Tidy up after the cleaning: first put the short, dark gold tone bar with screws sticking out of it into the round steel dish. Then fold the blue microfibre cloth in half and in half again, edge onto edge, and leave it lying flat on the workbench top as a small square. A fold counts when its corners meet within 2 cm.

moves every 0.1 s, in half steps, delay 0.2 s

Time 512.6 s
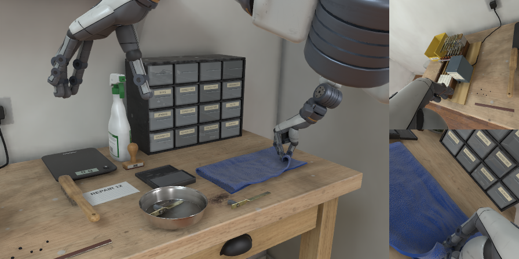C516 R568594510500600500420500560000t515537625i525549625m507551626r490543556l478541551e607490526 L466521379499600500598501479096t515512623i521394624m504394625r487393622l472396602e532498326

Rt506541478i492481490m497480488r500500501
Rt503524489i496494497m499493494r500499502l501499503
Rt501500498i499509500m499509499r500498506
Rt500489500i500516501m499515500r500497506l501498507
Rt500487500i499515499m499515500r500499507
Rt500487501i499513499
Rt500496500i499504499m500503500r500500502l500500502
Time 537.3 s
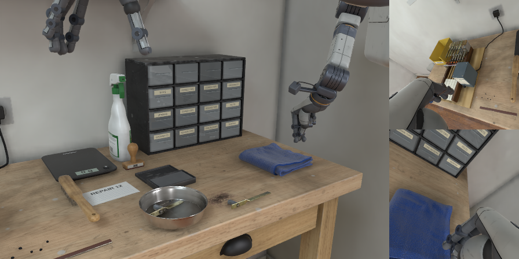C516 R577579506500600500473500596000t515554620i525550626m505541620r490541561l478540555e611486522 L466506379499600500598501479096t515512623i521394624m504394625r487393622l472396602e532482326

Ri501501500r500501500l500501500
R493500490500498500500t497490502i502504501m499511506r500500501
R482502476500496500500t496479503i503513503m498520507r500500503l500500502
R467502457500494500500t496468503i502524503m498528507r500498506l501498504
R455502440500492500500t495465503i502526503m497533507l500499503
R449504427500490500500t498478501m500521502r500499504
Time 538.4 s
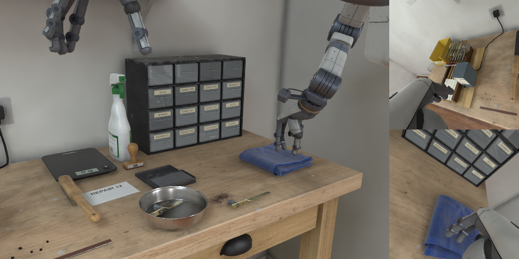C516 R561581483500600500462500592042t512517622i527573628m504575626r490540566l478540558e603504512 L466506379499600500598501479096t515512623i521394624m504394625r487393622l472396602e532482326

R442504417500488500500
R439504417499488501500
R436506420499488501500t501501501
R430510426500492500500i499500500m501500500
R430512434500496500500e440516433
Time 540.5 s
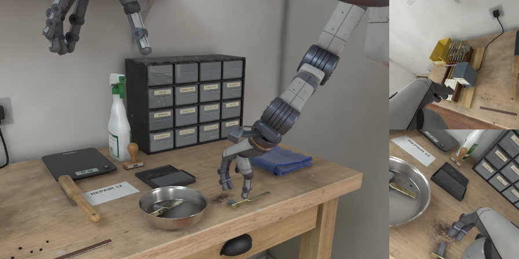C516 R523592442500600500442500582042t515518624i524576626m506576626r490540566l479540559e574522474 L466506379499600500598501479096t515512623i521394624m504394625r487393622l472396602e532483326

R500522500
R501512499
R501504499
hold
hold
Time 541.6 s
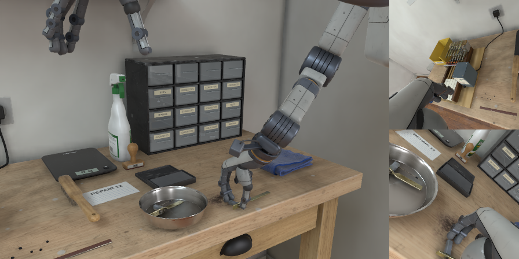C516 R523598442500600500441500580031t515523624i524569626m506569626r490540566l479540559e575523472 L466506379499600500598501479096t515512623i521394624m504394625r487393622l472396602e532483326

Rm500494500
Rm500494500
Rm500494500
Rm500494500
Rm500494499
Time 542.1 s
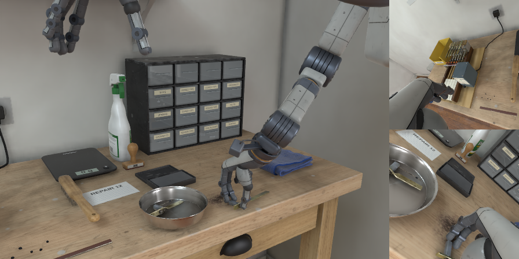C516 R523598442500600500441500580027t514522624i524567626m506560626r490540566l479540559e575523472 L466506379499600500598501479096t515512623i521394624m504394625r487393622l472396602e532483326

Rm500494499
Rt501509498i499494498m500497498
Rt503525493i498486496m499491495r500500497l500500499
Rt505538486i497479493m498486491l500500497
Rt505540483i497477491m499486491r500500497
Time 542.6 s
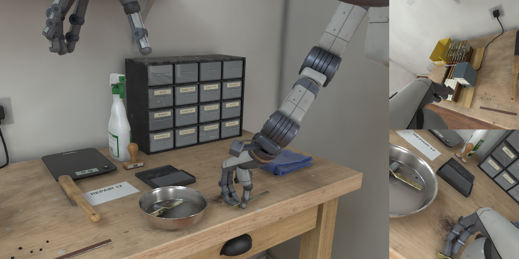C516 R523598442500600500441500580020t514523624i524566626m506552624r490540566l479540559e575523472 L466506379499600500598501479096t515512623i521394624m504394625r487393622l472396602e532483326

Rt505533486i496477492m499492495r500500497
Rt506531485r500500497l501501498
Rt506532484i496480492m499491495r500500497l501501498
R503506503r500500497l500501498
Rl500500498
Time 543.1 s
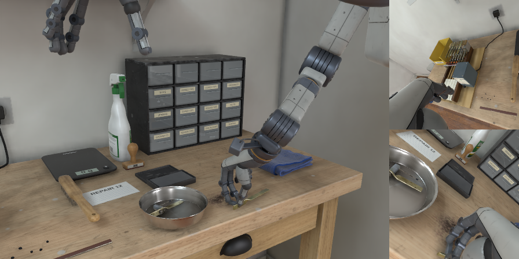C516 R522597442500600500441500580004t513534622i523562625m505544620r490540561l479540555e575523472 L466506379499600500598501479096t515512623i521394624m504394625r487393622l472396602e532483326

R501498501r500501497l500500498
R500484503
R499470507e494492520
R494464514r499501499l500501499
R488472534500502500500
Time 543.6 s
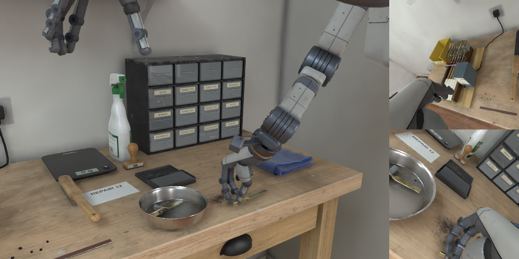C516 R522594442500600500441500581002t513535622i524563626m505542620r490541557l479541552e575523473 L466506379499600500598501479096t515512623i521394624m504394625r487393622l472396602e532483326

R481484561
R475494580500502500500r500501499
R471496593500502500500
R469496597500504500500e499474557
R469496600e499472554
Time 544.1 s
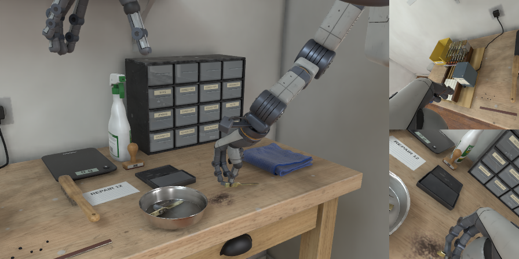C516 R518589457500600500442500581002t514535622i524563626m505542620r490542556l478542551e575519484 L466506379499600500598501479096t515512623i521394624m504394625r487393622l472396602e532482326

R472498594500502500500e501474544
R475502583500504500500e501478533
R479506565
R487512541
R493520524
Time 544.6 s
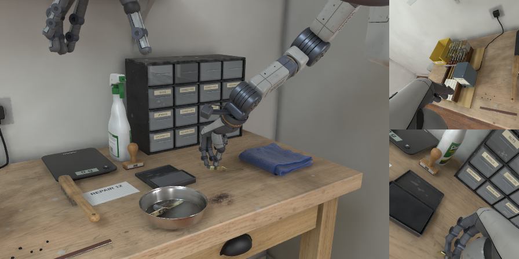C516 R510589482501600500445501583002t514535622i524563626m505542620r490542556l478542551e575513496 L466505379499600500598501479096t515512623i521394624m504394625r487393622l472396602e532482326

R497526508
R500528500
R501528499
R501522499t503520490i497484494m499494498r500501500
Rt498490507i501503503m501512508r500498510l501497508
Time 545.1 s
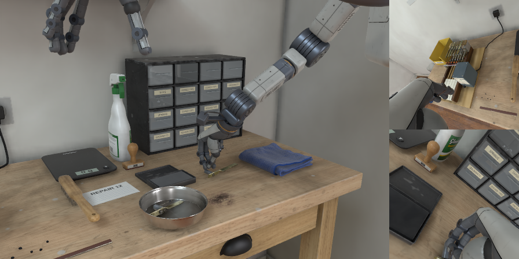C516 R509595486501600500445500583000t517547617i523553622m505539618r490542556l478542551e574513496 L466506379499600500598501479096t515512623i521394624m504394625r487393622l472396602e532482326

Rt498491507
Rt499494505i504501502
R504512499t498498503i502499501l500500502
Rt498496502i501501501m501510503
Rt498480501i502518501m501518502
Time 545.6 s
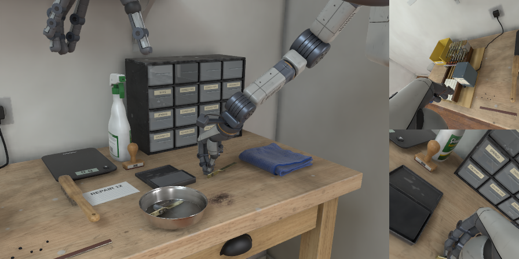C516 R508596487499600500445499583000t517543623i523554625m506546623r490540566l479539559e574514494 L466505379499600500598501479096t515512623i521394624m504394625r487393622l472396602e532482326

Rt498469500i500525499m500522502
Rt498465499i500527498m500520500
Rt499467500i499513499
Rt500475500i500500501
Rt501481500i500495501
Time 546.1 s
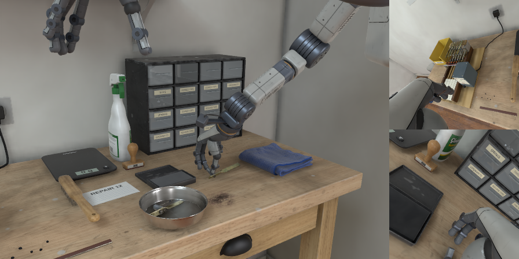C516 R508596487500600500445500583036t514523622i524578624m506571625r490540566l479539559e574514494 L466506379499600500598501479096t515512623i521394624m504394625r487393622l472396602e532483326

Rt501487501i500495501
Rt501493501
Rt502498501
Rt502500501
Rt502502501
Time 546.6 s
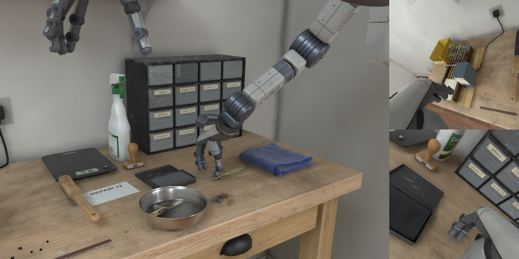C516 R508596487500600499445501583051t514508622i523574625m506575625r490540566l479539559e574513494 L466505379499600500598501479096t515512623i521394624m504394625r487393622l472396602e532482326

Rt502505501
Rt503506501
Rt503507501
Rt503508501
Rt503508501
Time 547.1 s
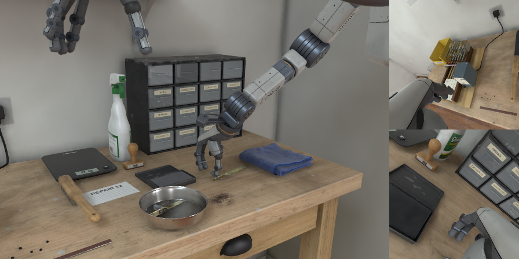C516 R509596486501600499444501583046t514513623i523574625m506575625r490540566l479539559e574513494 L466505379499600500598501479096t515512623i521394624m504394625r487393622l472396602e532482326

Rt503508501
Rt503507501
hold
hold
hold
hold
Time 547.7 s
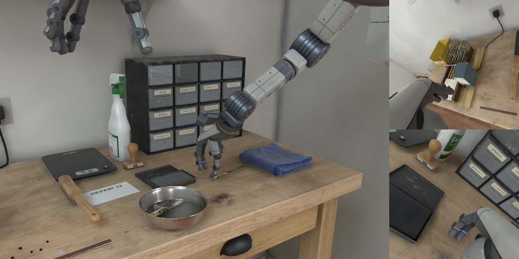C516 R509596486501600499444502583040t515519625i523574625m506575625r490540566l479539559e574513495 L466505379499600500598501479096t515512623i521394624m504394625r487393622l472396602e532482326

hold
R503496503
R503478503
R501456501
R506442494t498497500e507480530
R517438489t498496500
R530436482t498496500
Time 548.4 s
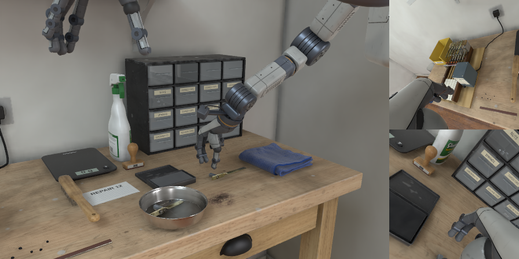C516 R509589486501600500445501583035t518524625i523574625m506575625r490540566l479539559e575512497 L466506379499600500598501479096t515512623i521394624m504394625r487393622l472396602e532483326

R543434472
R551430467
R553436465
R548442469e511490514
R537458478
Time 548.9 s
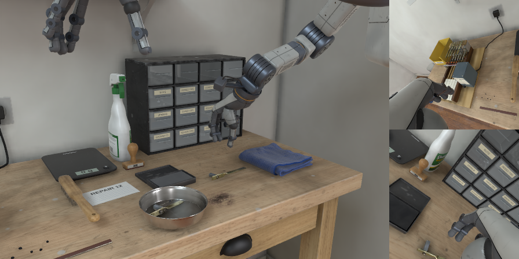C516 R519571479500600500445500583039t516520625i523574625m506575625r490540566l479539559e580508505 L466505379499600500598501479096t515512623i521394624m504394625r487393622l472396602e532483326

R524470485
R513484490
hold
hold
hold
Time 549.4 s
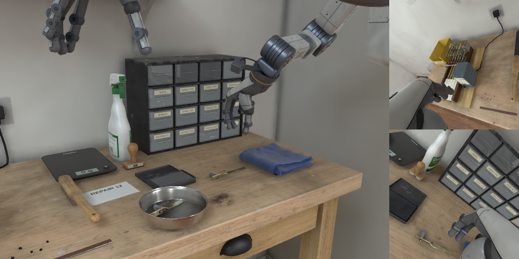C516 R527562475500600500445500583040t516520625i523574625m506575625r490540566l479539559e582507507 L466505379499600500598501479096t515512623i521394624m504394625r487393622l472396602e532483326

hold
hold
hold
hold
hold
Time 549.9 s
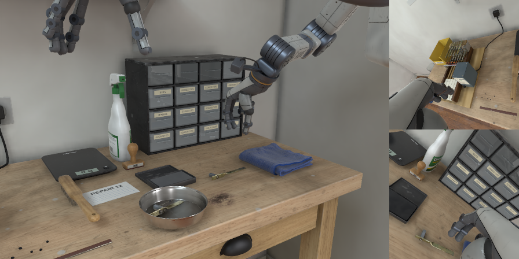C516 R527562474500600500445500583040t516520625i523574625m506575625r490540566l479539559e582507507 L466505379499600500598501479096t515512623i521394624m504394625r487393622l472396602e532483326

hold
hold
hold
hold
hold
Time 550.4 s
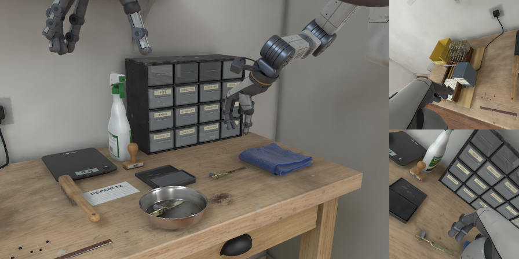C516 R527562474500600500445500583040t516520625i523574625m506575625r490540566l479539559e582507507 L466506379499600500598501479096t515512623i521394624m504394625r487393622l472396602e532483326

done
